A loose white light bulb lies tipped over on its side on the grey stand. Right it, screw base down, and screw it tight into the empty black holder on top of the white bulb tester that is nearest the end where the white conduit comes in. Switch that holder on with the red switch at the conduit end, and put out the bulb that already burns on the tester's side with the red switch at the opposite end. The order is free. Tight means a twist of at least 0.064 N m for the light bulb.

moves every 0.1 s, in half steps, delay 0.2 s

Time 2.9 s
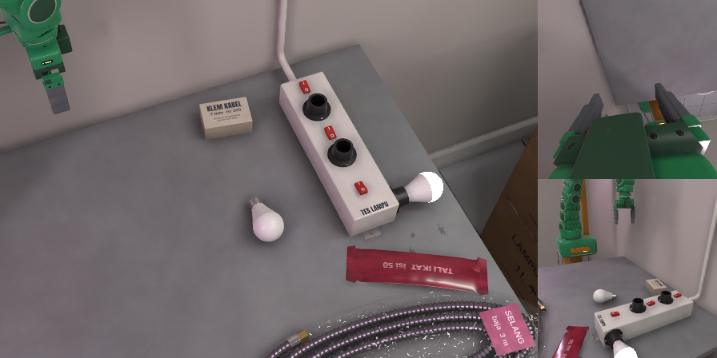C558 R416778474501600500538500407094e372680433

hold
R510504498500504500500
R523512493500512500500
R548524484501524503500
R573536478502534505500
R589546472502542505500
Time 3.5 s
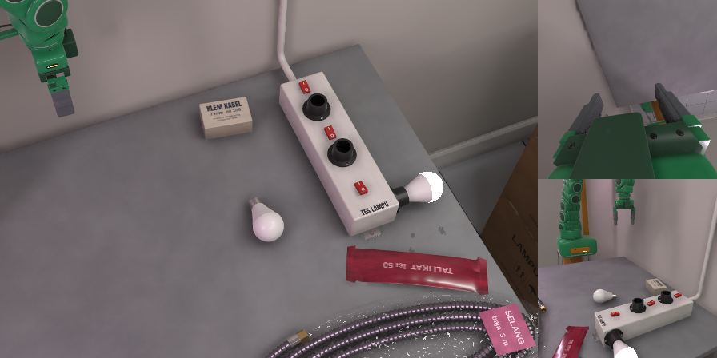C558 R420780473500600500532500405094e374681433

R597552469503548503500
R601550468503550503500
R601550468503548503500
R603554469502548505500
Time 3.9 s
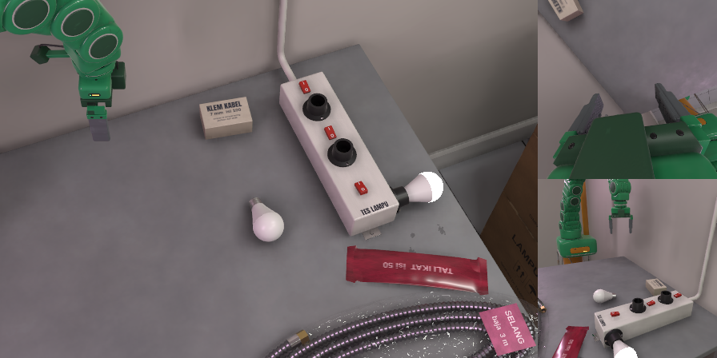C558 R440790467496600503500503400094e392689431

R603552469503550503500
R601554468503550503500
R603550469503550503500
R603554469503550503500
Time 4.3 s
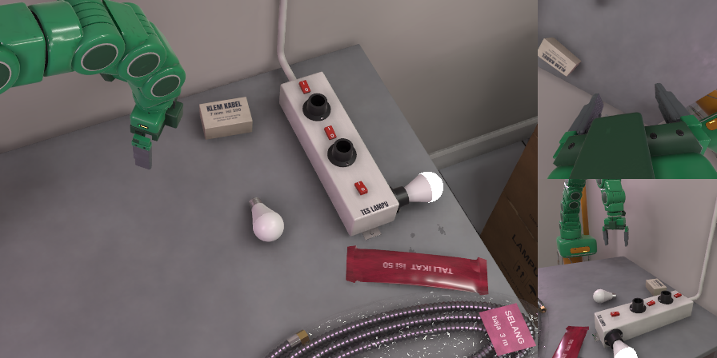C558 R462801461493600506464503407094e412702427

R603554469503550503500
R598550471504546502500
R590548474502542501500
R583540475502540501500
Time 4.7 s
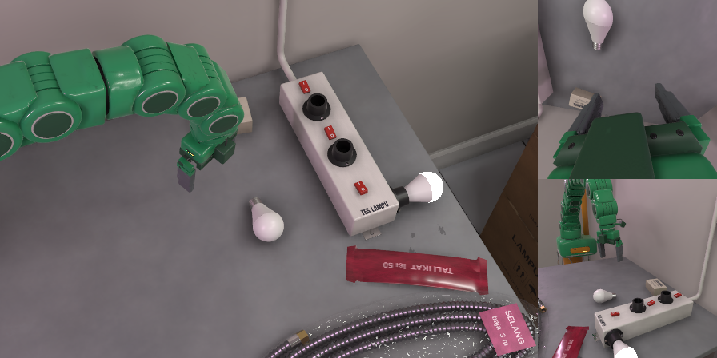C558 R484812454491599510433501426094e430719422

R573536478502536501500
R565534483502530501500e546572475
R559530485502528501500e546572470
R550528487504524502500
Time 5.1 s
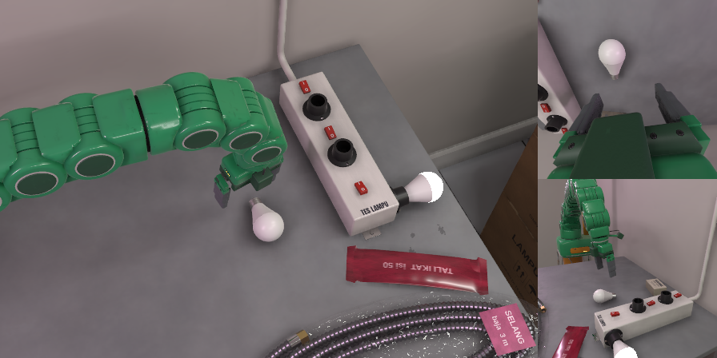C558 R500821449492599513415500447094e443736418

R537518490502518501500
R522512494503510499500
R508506497501504498500
R500502500
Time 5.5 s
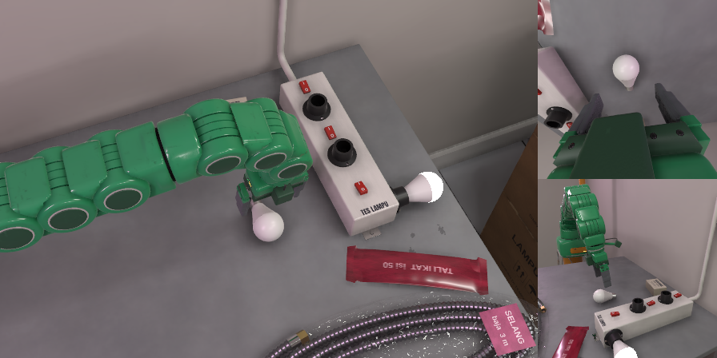C558 R510825446493599515408499461094e451752414

R499498502500500500500
hold
hold
R500512496
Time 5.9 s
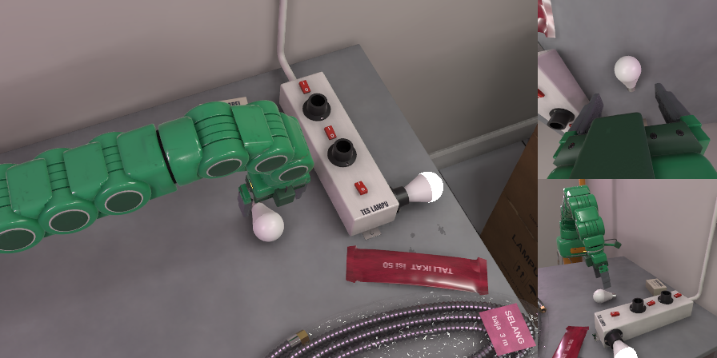C558 R511826446493599516408500462094e452753413

R498528490500502500488
R498542486
R499550488
R496550494
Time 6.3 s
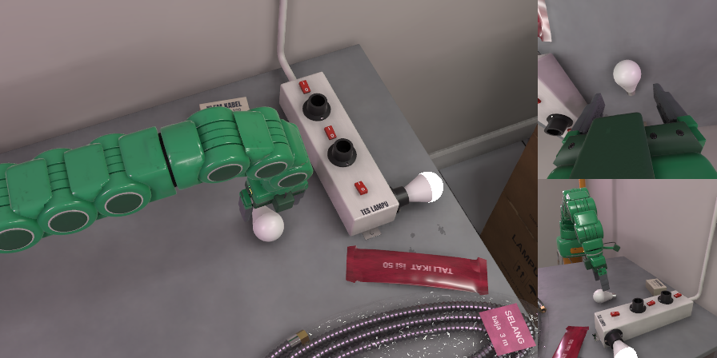C558 R510830445493599516407500463082e452753413

R498544499
R499542502
R497542503
R497534503500502500500
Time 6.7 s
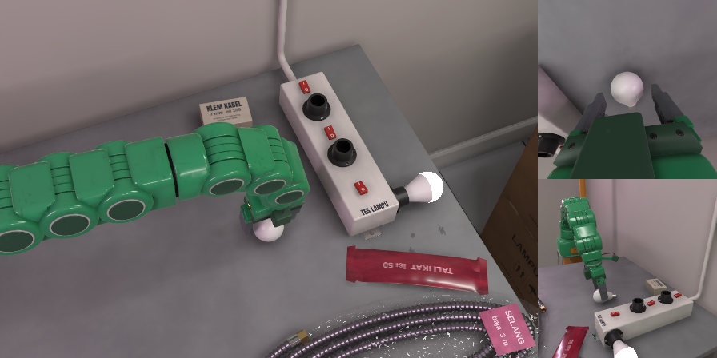C558 R510840444494599516407500462082e452757412

R499524502
hold
R500504500
R500500500500500500473
